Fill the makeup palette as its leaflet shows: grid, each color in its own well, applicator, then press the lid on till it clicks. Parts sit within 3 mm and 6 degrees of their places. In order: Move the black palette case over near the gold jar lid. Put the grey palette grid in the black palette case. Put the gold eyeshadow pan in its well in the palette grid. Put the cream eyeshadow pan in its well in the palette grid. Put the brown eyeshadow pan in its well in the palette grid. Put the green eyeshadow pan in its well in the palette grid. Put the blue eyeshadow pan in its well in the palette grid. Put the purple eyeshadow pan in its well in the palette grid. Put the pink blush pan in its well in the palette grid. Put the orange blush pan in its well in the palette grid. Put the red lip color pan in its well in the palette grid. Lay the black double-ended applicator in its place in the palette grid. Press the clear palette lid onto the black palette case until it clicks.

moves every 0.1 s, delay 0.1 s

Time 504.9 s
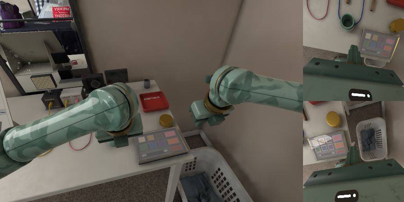C538 R543592338491594533597501523001e615548295 L480593320492594533597500523000e418564282

R502497499499500500540 L499496498500499500540
R501500500500500499520 L500500499500500500521
hold
hold
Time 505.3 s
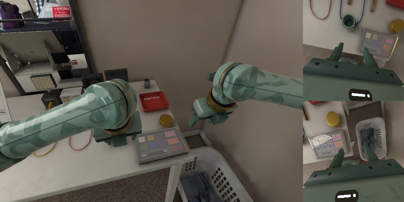C538 R544590337492594533597500523060e616547294 L479591319492594533597500523060e417561282

R500499499
hold
hold
hold
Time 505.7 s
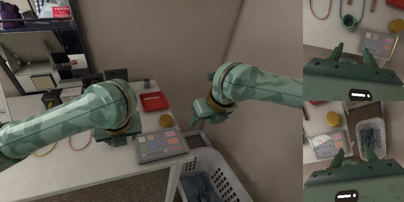C538 R544590337492594533597500523060e616547294 L479591319492594533597500523060e417561282

hold
hold
hold
hold
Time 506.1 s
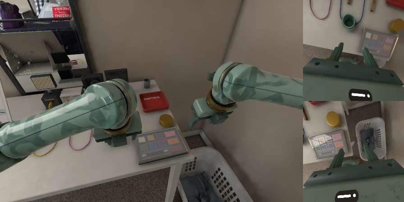C538 R544590337492594533597500523060e616547294 L479591319492594533597500523060e417561282

done
